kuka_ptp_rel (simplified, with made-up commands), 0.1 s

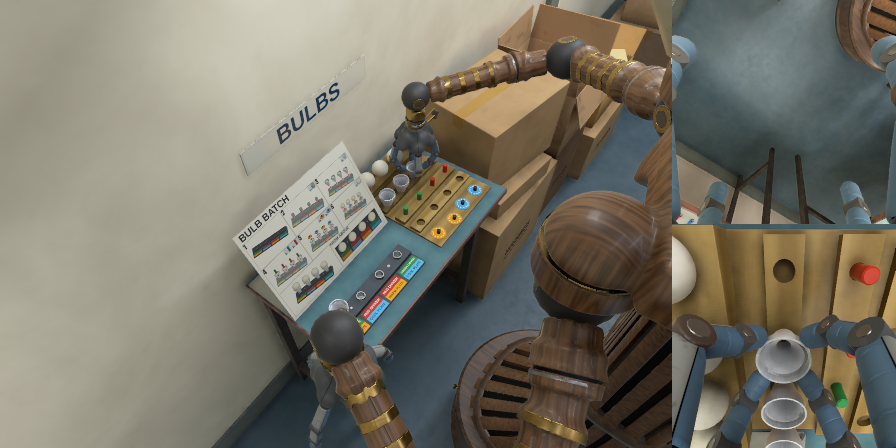R joints 43 73 -98 91 72 -83 -86, 713 -211 61, 0 0 -100, -72 69 0, 49, tips 0 -35 178, 34 0 178, 0 33 179, -34 0 178. L joints -66 -66 102 139 82 -115 111, 318 538 261, 0 0 -100, 0 -100 0, 195, tips 0 110 179, 110 0 179, 0 -110 179, -110 0 179. Torso joints 357. Base. Camera 52 723 1219, 48 -40 -78, -74 -66 -11

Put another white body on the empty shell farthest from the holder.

R: PTP_REL {A1 0.08, A2 0.35, A3 0.38, A4 0.41, A5 0.32, A6 -0.46, A7 0.16}
R: GRIP(33.6)
